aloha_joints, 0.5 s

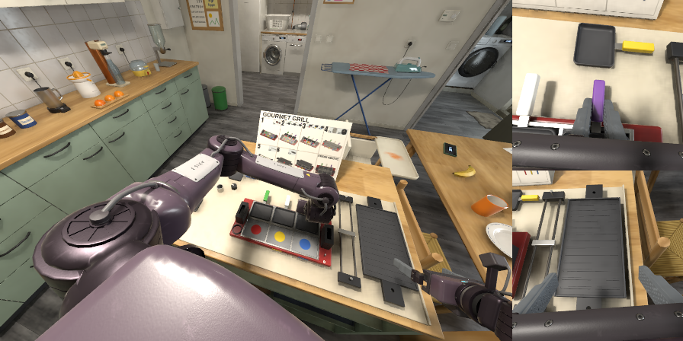R joints 3 61 -9 123 -57 -30 -98, 492 -237 144, 58 27 -77, 42 -91 0, 110. L joints 72 23 -96 91 -73 -51 -6, 548 98 49, 53 19 -83, 34 -94 0, 15. Torso joints 813. Base. Head 37 46. Camera 120 46 665, 55 42 -72, 60 -80 0
[1.256, 0.409, -1.680, 1.580, -1.267, -0.890, -0.112, 0.14, 0.047, 1.057, -0.151, 2.154, -0.997, -0.519, -1.713, 1.00, 0.813, 0.000, 0.000, 0.000, 0.645, 0.804]

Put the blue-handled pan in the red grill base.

[1.256, 0.410, -1.680, 1.582, -1.267, -0.892, -0.111, 0.27, 0.046, 1.057, -0.150, 2.155, -0.997, -0.518, -1.713, 1.00, 0.813, 0.000, 0.000, 0.000, 0.645, 0.804]
